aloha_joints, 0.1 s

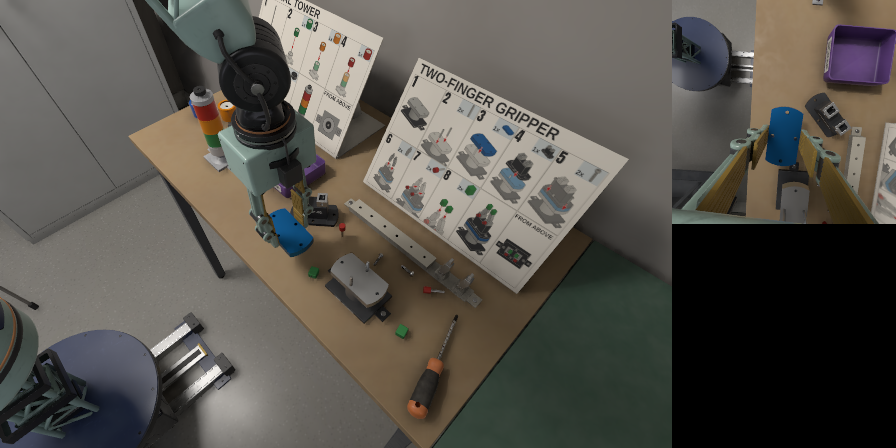R joints 28 41 113 1 25 -116, 652 -332 96, 1 1 -100, 100 -6 1, 57. Torso joints 152. Base. Camera 429 -722 687, 40 44 -80, 73 -69 -1
[0.496, 0.719, 1.979, 0.025, 0.442, -2.029, 0.33, 0.152, 0.000, 0.000, 0.000]

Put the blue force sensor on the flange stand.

[0.554, 0.721, 1.886, 0.006, 0.525, -2.082, 0.27, 0.152, 0.000, 0.000, 0.000]
